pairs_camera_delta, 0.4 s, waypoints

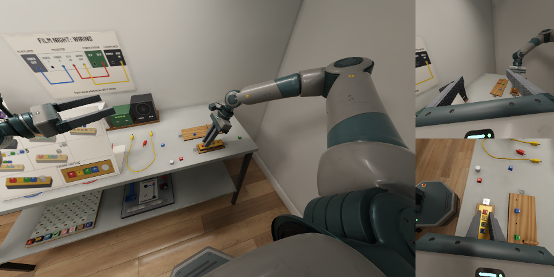R -9 21 711, -48 73 49, -29 -66 69, 21. L -367 -120 485, 68 -45 58, 73 45 -51, 128. Camera 548, 0 -72 -69

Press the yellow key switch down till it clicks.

R: position x=-2 y=-8 z=-9 rotation rx=+0.0 ry=-0.1 rz=+0.1 | L: position x=+0 y=+0 z=+0
